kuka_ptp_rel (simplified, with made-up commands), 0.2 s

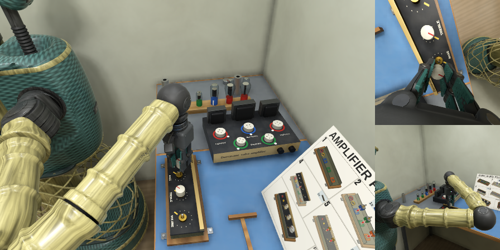R joints 108 77 87 129 -78 -98 2, 530 -360 105, 0 0 -100, -78 62 0, 24. Torso joints 507. Base. Camera 526 -875 685, 5 76 -64, 99 -11 -5

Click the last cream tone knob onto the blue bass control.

PTP_REL {A1 -0.17, A2 0.99, A3 -0.29, A4 0.42, A5 -0.44, A6 0.20, A7 -0.87}
GRIP(0.0)
